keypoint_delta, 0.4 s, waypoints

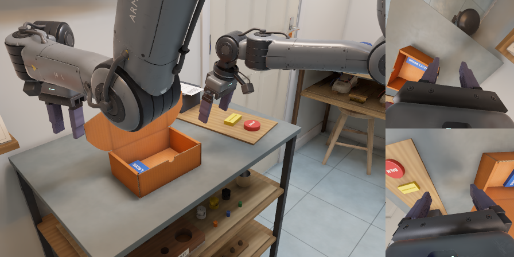R 57 406 845, -20 97 16, -62 0 -78, 94. L -298 352 647, -4 100 -4, -92 -2 40, 50. Base. Camera 522, -1 48 88, 100 2 0

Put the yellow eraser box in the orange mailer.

R582536640489500502504501491 L500500500500500499500500499 B500500500
